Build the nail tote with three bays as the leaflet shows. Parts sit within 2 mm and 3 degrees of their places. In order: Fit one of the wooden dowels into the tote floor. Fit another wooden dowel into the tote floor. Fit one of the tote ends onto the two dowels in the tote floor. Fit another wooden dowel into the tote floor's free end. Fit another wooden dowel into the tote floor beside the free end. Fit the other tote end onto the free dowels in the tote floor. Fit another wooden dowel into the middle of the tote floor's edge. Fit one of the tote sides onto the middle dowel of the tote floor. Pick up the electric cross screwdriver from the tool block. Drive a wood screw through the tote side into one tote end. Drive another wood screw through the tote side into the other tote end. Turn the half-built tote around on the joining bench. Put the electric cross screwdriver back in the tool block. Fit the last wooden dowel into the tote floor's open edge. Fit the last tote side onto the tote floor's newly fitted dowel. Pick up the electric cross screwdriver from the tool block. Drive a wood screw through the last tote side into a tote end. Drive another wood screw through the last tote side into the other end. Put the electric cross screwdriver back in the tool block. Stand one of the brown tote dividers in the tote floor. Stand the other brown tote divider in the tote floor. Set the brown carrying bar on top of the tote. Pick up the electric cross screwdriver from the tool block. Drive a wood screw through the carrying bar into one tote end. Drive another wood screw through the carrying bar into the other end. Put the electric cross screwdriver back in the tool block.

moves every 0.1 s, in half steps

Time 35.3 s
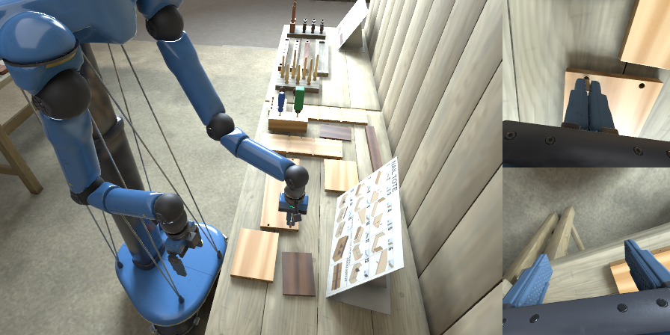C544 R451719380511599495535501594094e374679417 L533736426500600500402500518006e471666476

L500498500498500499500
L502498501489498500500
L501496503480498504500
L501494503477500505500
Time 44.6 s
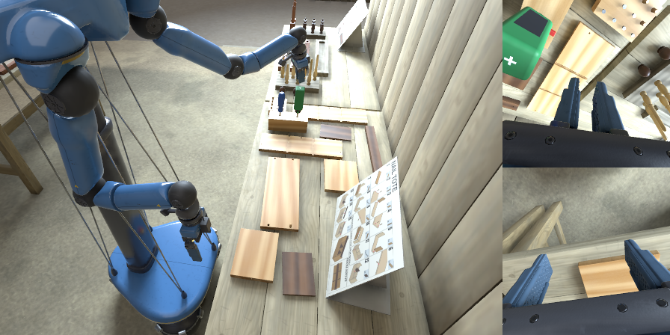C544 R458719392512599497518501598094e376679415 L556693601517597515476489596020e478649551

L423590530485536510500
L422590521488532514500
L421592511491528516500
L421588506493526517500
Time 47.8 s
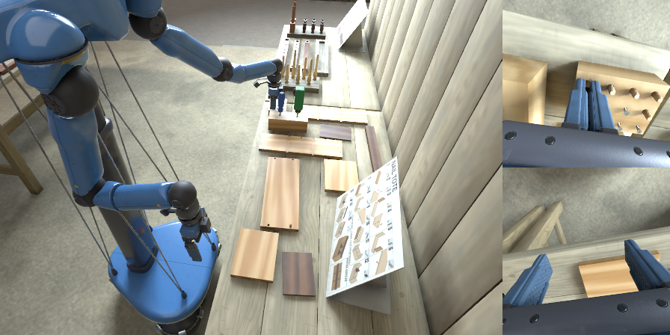C544 R458719392512599497518501598094e376679415 L527735607500600500514499599006e468654557

L500486500
L500474500
L498460499
L498450499
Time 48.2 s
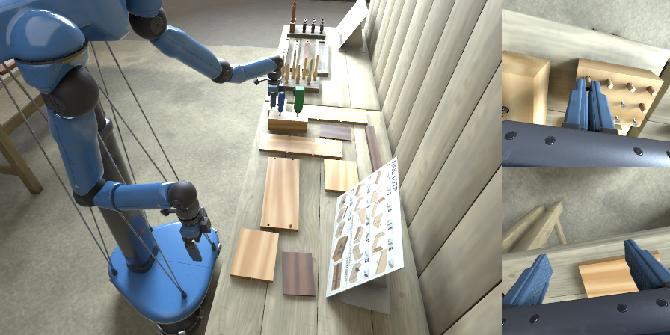C544 R458719392512599496518501598094e376679415 L527730607500600501514499599006e466656556

L496444495506494497500
L491444488516486493500
L484444468518482489500
L478444444515482485500
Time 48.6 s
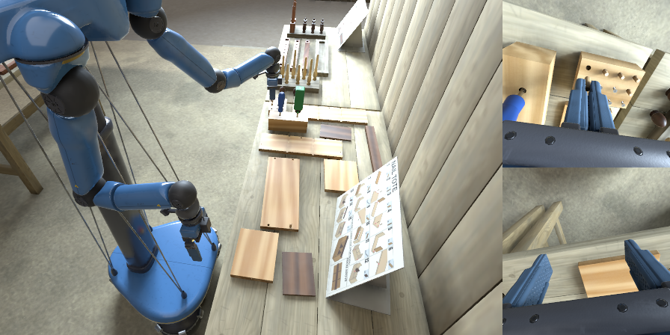C544 R458719392512599496518501598094e376679415 L525717603505599510505490599006e459665548

L475450417512482484500
L476460395506484481500
L480470381500488479500
L481480375495490481500
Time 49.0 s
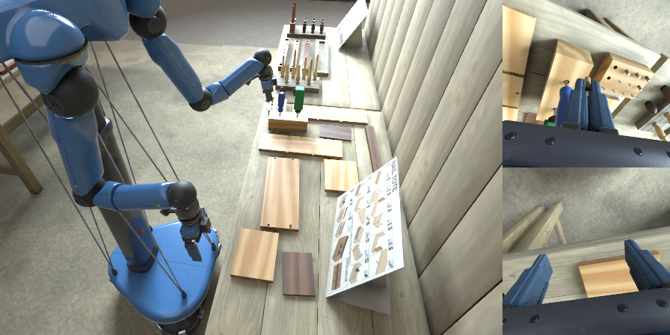C544 R458719392512599496518501598094e376679415 L520708582518597517492485598006e445676532

L483488371489492482500
L485496370484492484500
L486502369477492487500
L487506367474490490500
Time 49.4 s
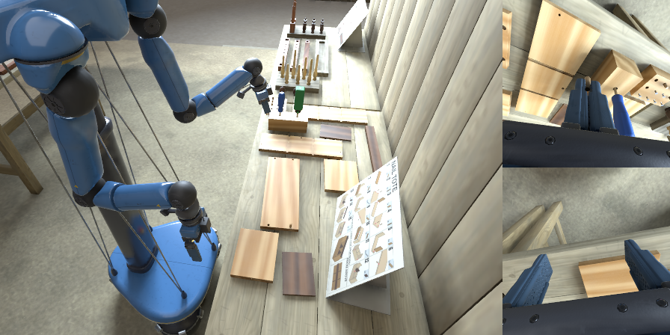C544 R458719392512599496518501598094e376679415 L516706554529596508484496599006e431681521

L490510366472488493500
L493516365470484497500
L497522366466474504500
L503526367462466511500
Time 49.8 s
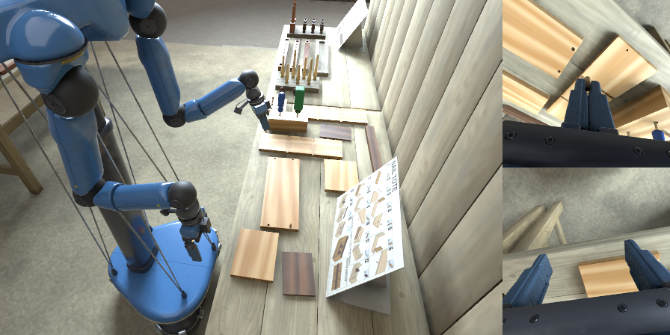C544 R458719392512599496518501598094e376679415 L514709525531595492470518594006e423682516

L512534372462458518500
L520538374468450524500
L525540377477448528500
L528542380483450530500
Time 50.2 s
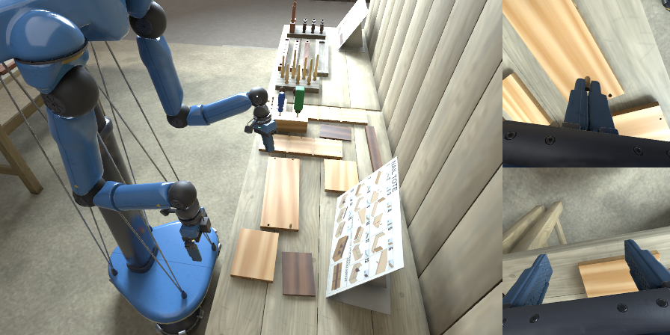C544 R458719392512599496518501598094e376679415 L518717498520596480437528572006e429681515

L526540379491452529500
L520536378496456528500
L512534376503460523500
L504532378507464520500
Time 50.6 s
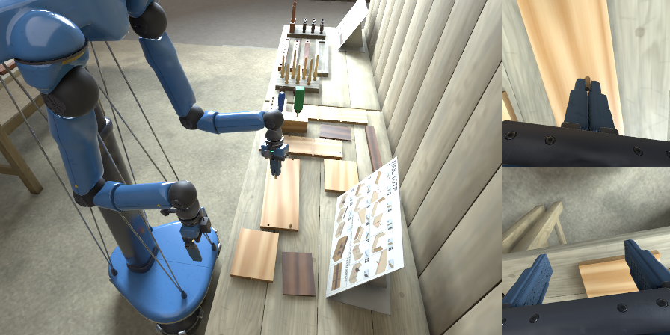C544 R458719392512599496518501598094e376679415 L522725472507598482412515546006e443678507

L493528377510468515500
L484524377512470511500
L473520380514476508500
L466516385516480504500
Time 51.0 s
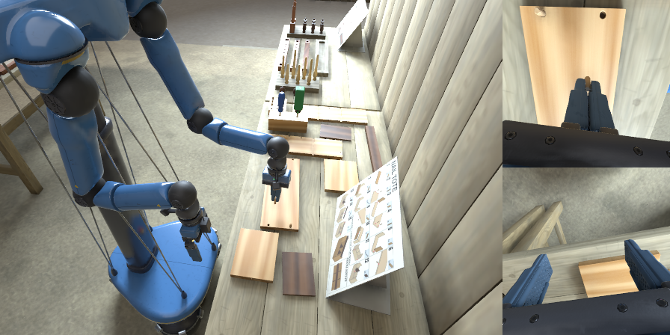C544 R458719392512599496518501598094e376679415 L519731446500600492404502526006e452672493

L464510404513484501500
L469506428509490500500
L480504461504494500500
hold
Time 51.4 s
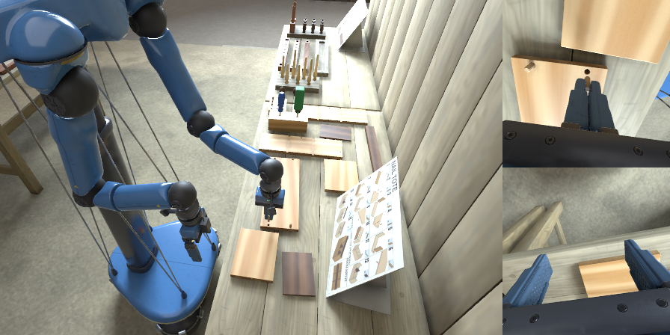C544 R458719392512599497518501598094e376679415 L513733430500600501402500518006e454668483

L500500500
hold
hold
L501514498
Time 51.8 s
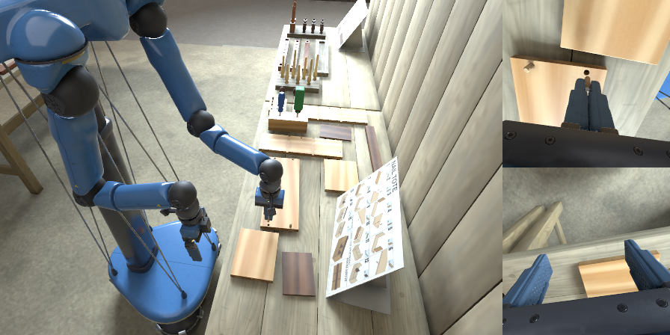C544 R458719392512599496518501598094e376679415 L513733430500600500402500517006e453668483

L503530499497500501500
L503528499
L502518501
L500508500
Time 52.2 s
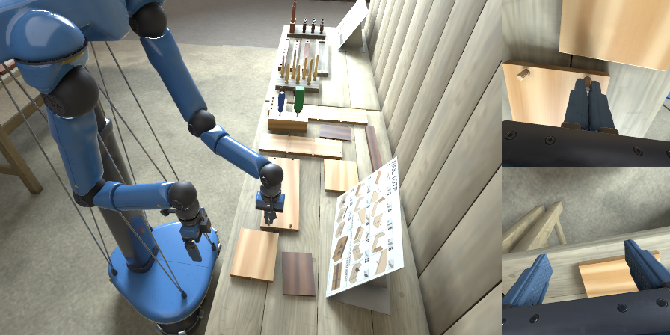C544 R458719392512599497518501598094e376679415 L513738429500600499402500517006e454667482

hold
L500504500
hold
hold
L500512500
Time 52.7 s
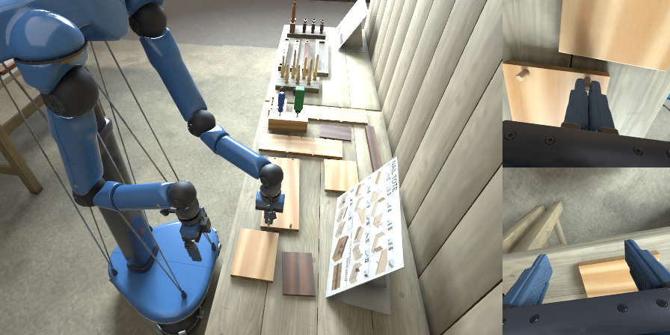C544 R458719392512599496518501598094e376679415 L513738429500600499402500517006e454667482

L500520500
L500526500
L499532502
L499528502
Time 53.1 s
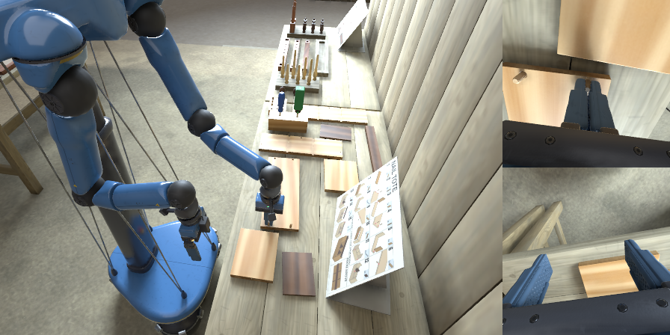C544 R458719393512599496518501598094e376679415 L513740429500600498402501518006e455667482

L501526503
hold
hold
L499510502500500500514
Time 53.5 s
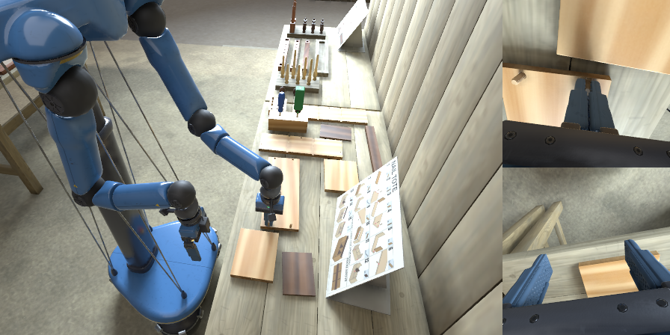C544 R458719392512599496518501598094e376679415 L513741429500600498402500518006e455667482

L499502502
L499498502
hold
hold
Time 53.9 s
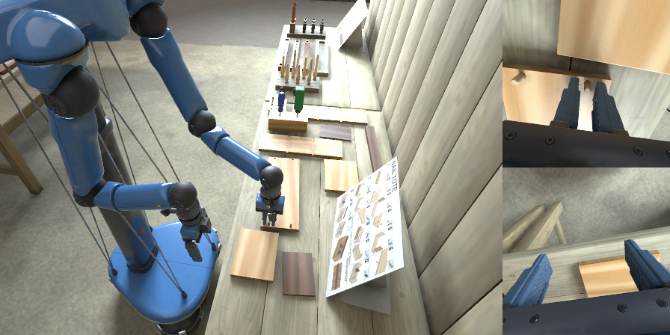C544 R458719392512599497518501598094e376679415 L513741429500600498402500518020e454668483

hold
hold
hold
hold
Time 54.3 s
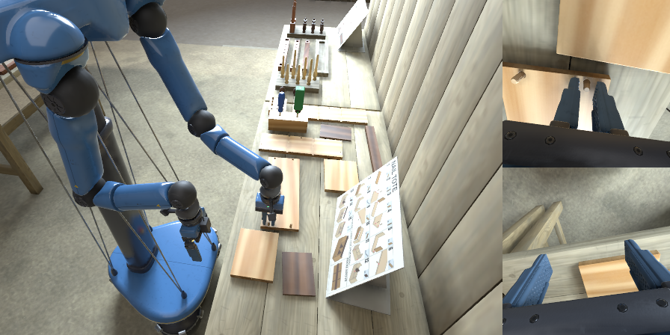C544 R458719392512599497518501598094e376679415 L513741429500600498402500518020e454667483

hold
L499478502500502500500
L500456504498504499500
L494446519497514494500
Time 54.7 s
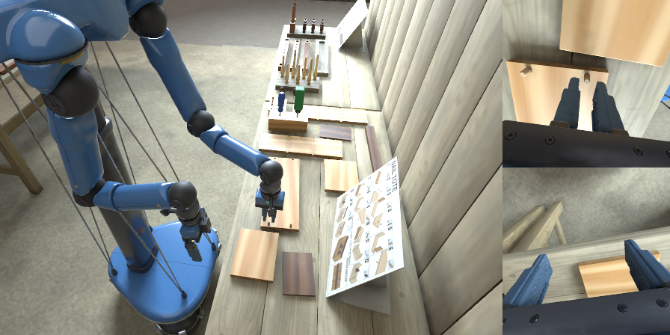C544 R458719392512599497518501598094e376679415 L513734430501600497402501520020e453668484

L486448541494528490500
L476454567492542489500
L468462590494552490500
L463474603496558491500
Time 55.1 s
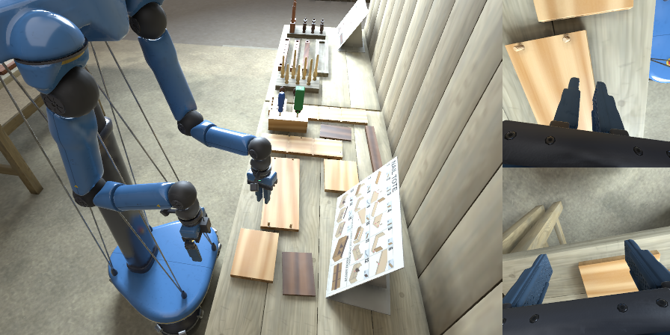C544 R458719392512599497518501598094e376679415 L508725446507599491415511551020e442677497

L461484607499560493500
L460492608502560492500
L459496610505560491500
L457498609507562492500
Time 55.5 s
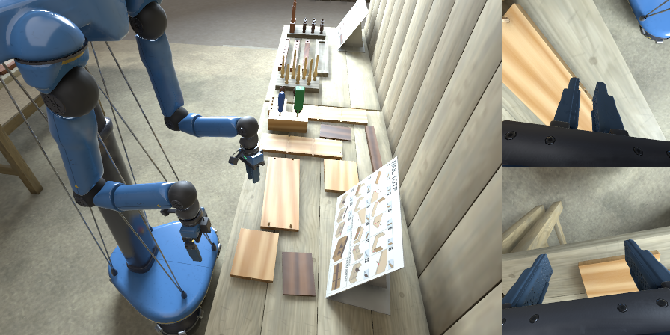C544 R458719392512599497518501598094e376679415 L499723470509599488447515583020e426681511

L457498609508562493500
L455498610511560492500
L453496609514558492500
L452490606516556493500
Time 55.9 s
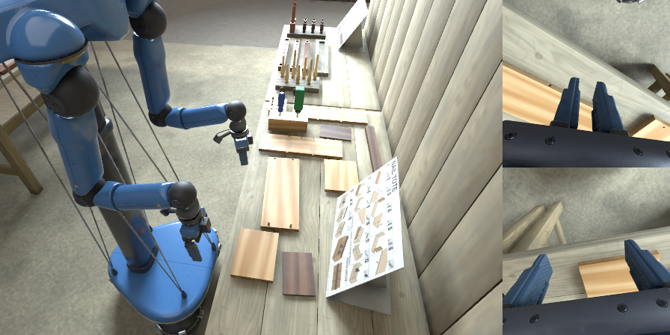C544 R458719392512599497518501598094e376679415 L489721493511599492489509599020e409681518

L452488602517554494500
L459488585516544495500
L469490563514530499500
L483494534509516500500
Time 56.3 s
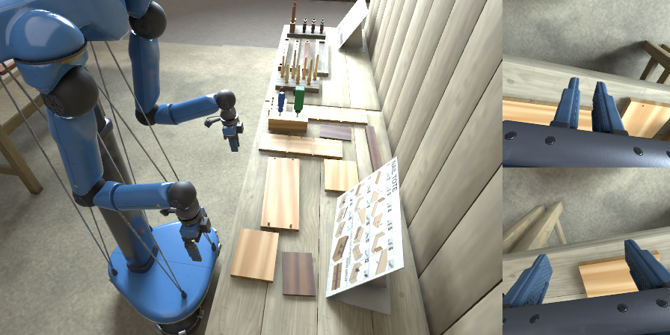C544 R458719392512599497518501598094e376679415 L481719510512599499517499598020e397679517

L495498513
hold
hold
B499500500
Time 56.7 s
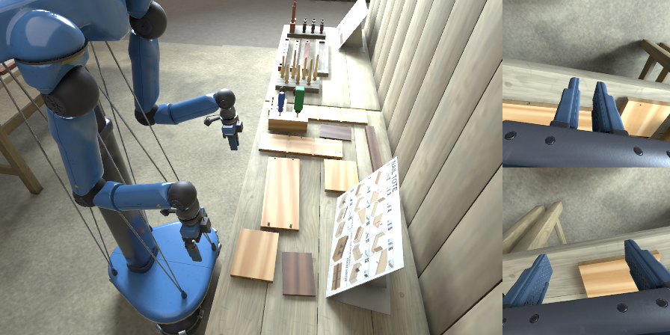C544 R458719392512599497518501598094e376679415 L481719510512599499518499598020e397679517

B494496500
B484490500
L497498498501500498500 B473483501
B466478501
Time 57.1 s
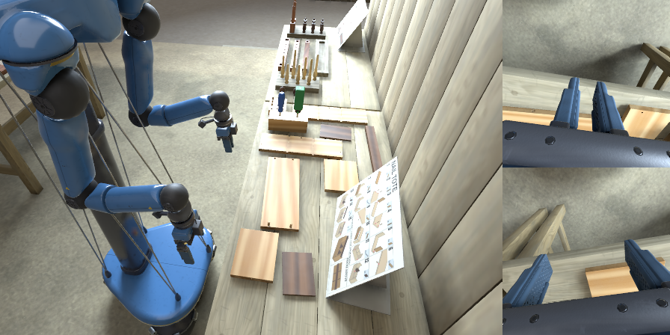C544 R450719389511599496518502598094e370679413 L473719507511599499518499598020e390679514

B463476501
B464477500
B469480500
B478486501
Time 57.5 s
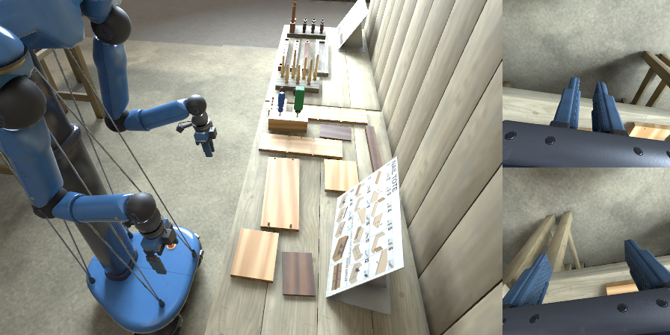C544 R432719382512599497518501598094e352679405 L454718500513599500518498598020e372679507

B490493501
hold
hold
hold
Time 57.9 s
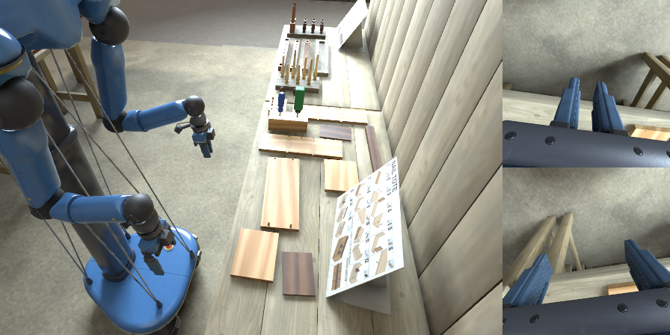C544 R432719382512599497517501598094e350679404 L454719500512599499518498598020e369679506

hold
hold
hold
hold
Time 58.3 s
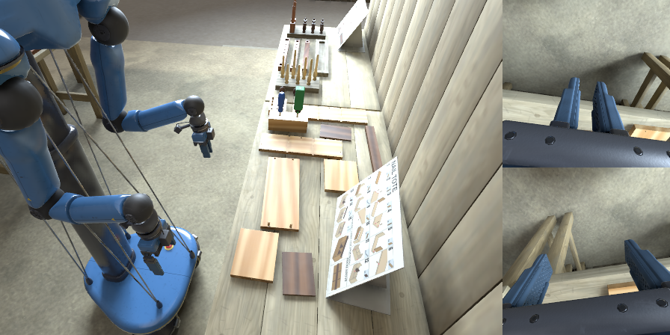C544 R431719381512599497517501598094e350679404 L454719499512599500518498598020e369679506

hold
hold
R506502501500500500460
R534510510500500500460
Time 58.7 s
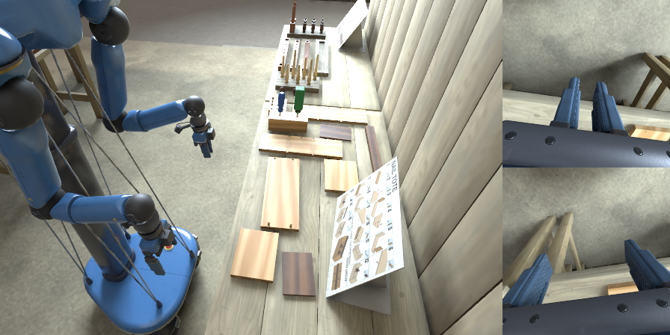C544 R433719382512599497517501598094e350679404 L454719499512599499518498598020e369679506

R566518517500500500460
R596524525502500501500
R614526530503500504500
R620524531502500505470
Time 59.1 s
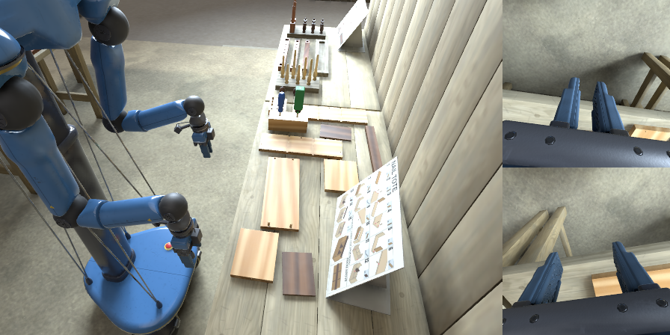C544 R455725387510599497517501598058e368682398 L454719499512599500518498598020e369679506

R620520531502500505500
R620518531503500506500
R618516530503500506500
R619516528503500506500
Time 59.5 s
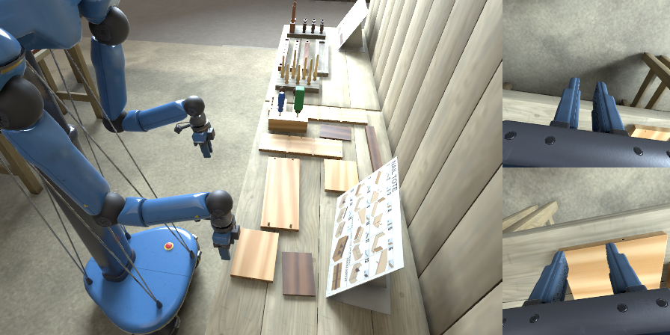C544 R481729394504600499517501598050e396678397 L454719499512599500518498598020e369679506

R618514527502500508500
R598512526
R573508521501500503500
R540504511
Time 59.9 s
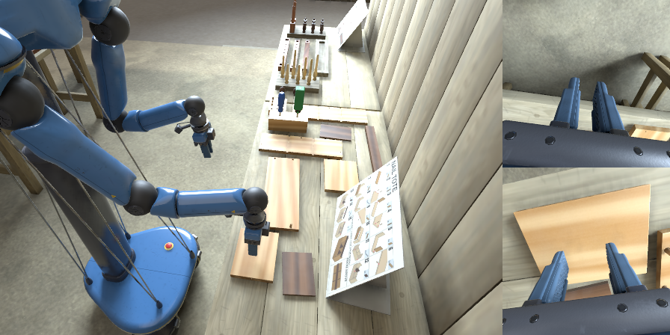C544 R501732399499600499518501598050e420668398 L454719499512599500518498598020e369679506

hold
hold
hold
hold
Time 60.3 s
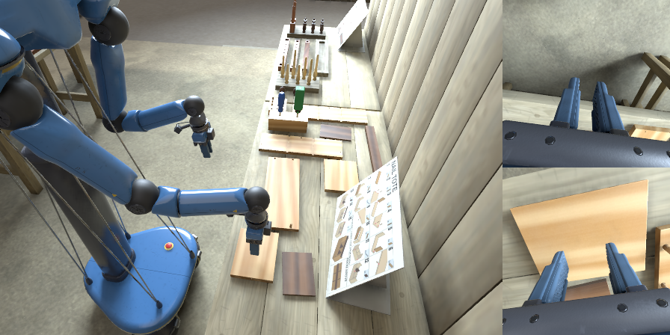C544 R501732399500600500518500598050e421667399 L454719499512599500518498598020e369679506

hold
R500526500
R498550499
R498550499
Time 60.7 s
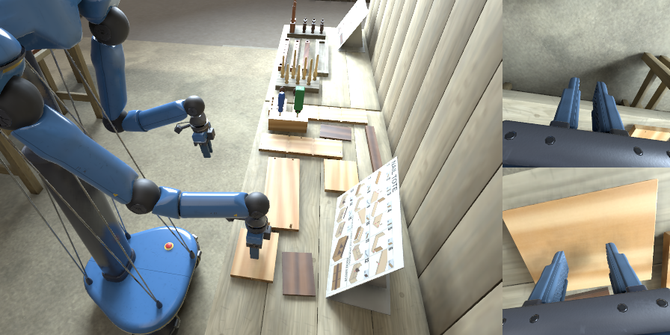C544 R501739399500600500518500598050e422667399 L454719499512599499518498598020e369679506

R498536499501502498500
R497526498
R494522499
hold
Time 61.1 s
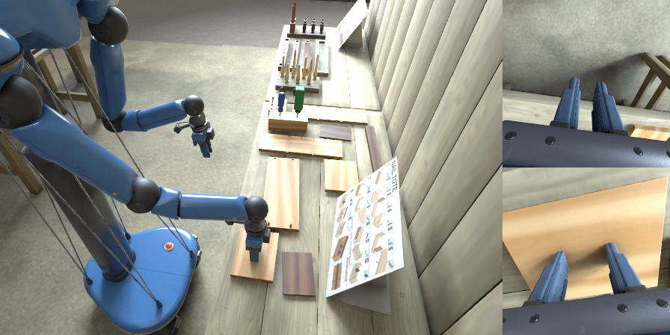C544 R501742399501600500518500598050e423666398 L453719500512599499518498598020e369679506

R490522501
R469522506
R446522511
R428522514
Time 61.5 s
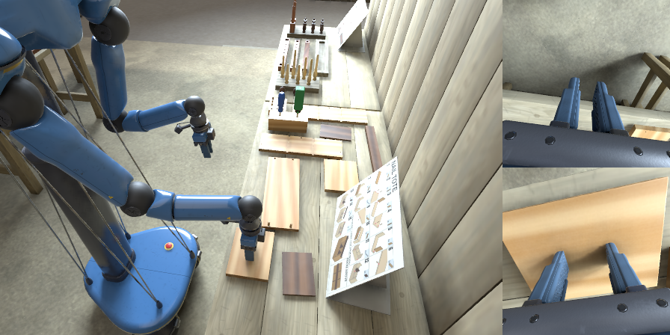C544 R495742400501600500518500598050e417670399 L454719499512599499518498598020e369679506

R420522515
R429522513
R442522509
R462522506
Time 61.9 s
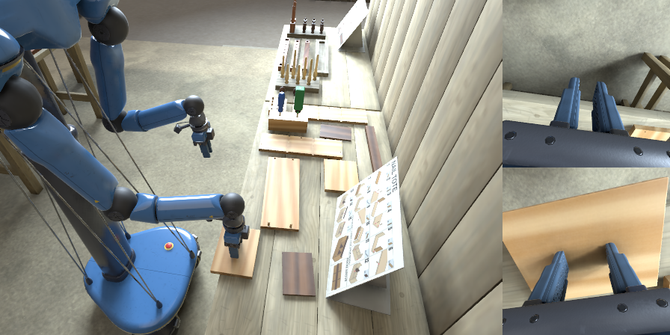C544 R483742403502600500518500598050e404676399 L454719500512599499518498598020e369679506

hold
hold
hold
R490494501501500503490
